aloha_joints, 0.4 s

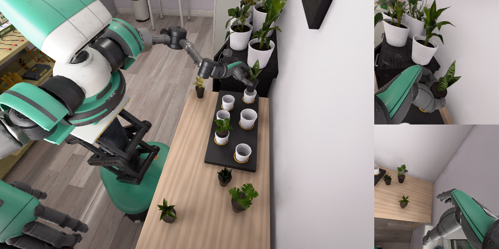R joints 78 109 -25 121 -72 85 -147, 372 -380 363, 2 14 -99, 99 -15 0, 96, tips 15 -12 123, 21 106 124, 4 106 125, -13 107 122, -28 104 102. L joints 58 64 -52 119 8 -93 155, 600 354 164, 85 1 -52, 1 -100 0, 27, tips 15 -17 124, 15 -75 126, 6 -44 65, -10 -42 58, -21 -40 53. Torso joints 186. Camera 645 -356 723, -30 54 -79, 91 40 -7
[1.005, 1.115, -0.913, 2.078, 0.131, -1.616, 2.700, 0.28, 0.015, -0.017, 0.124, 0.015, -0.075, 0.126, 0.006, -0.044, 0.065, -0.010, -0.042, 0.058, -0.021, -0.040, 0.053, 1.356, 1.900, -0.442, 2.112, -1.261, 1.481, -2.560, 1.00, 0.015, -0.012, 0.123, 0.021, 0.106, 0.124, 0.004, 0.106, 0.125, -0.013, 0.107, 0.122, -0.028, 0.104, 0.102, 0.186]

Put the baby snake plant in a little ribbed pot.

[0.994, 1.086, -0.918, 2.017, 0.103, -1.640, 2.725, 0.13, 0.016, -0.025, 0.123, 0.016, -0.067, 0.125, 0.006, -0.044, 0.066, -0.010, -0.042, 0.058, -0.021, -0.040, 0.053, 1.356, 1.901, -0.442, 2.112, -1.260, 1.481, -2.560, 1.00, 0.015, -0.012, 0.123, 0.021, 0.106, 0.124, 0.004, 0.106, 0.125, -0.013, 0.107, 0.122, -0.028, 0.104, 0.102, 0.186]
